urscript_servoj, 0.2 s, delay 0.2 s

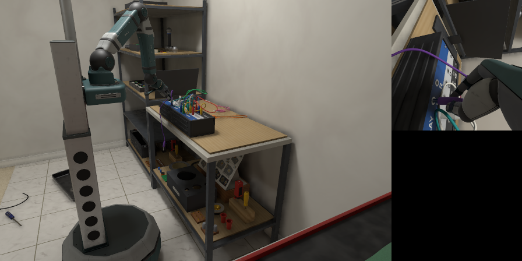R joints -31 42 134 -51 -44, 487 238 932, 56 -15 -81, 43 90 13, 0, tips 14 37 123, 16 58 125, 7 46 62. Torso joints 734. Base. Camera -73 -1338 1339, 40 85 -35, 91 -42 0
servoj([-0.5339, 0.7263, 2.3415, -0.8883, -0.7668])
rq_move(255)
set_thumb([0.014, 0.037, 0.123])
set_index([0.016, 0.058, 0.125])
set_middle([0.007, 0.046, 0.062])
set_torso([0.734])
set_base([0.000, 0.000, 0.0000])

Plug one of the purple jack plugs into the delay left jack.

servoj([-0.5341, 0.7212, 2.3428, -0.8826, -0.7666])
set_thumb([0.016, 0.048, 0.119])
set_index([0.018, 0.047, 0.121])
set_base([0.000, 0.000, -0.0007])
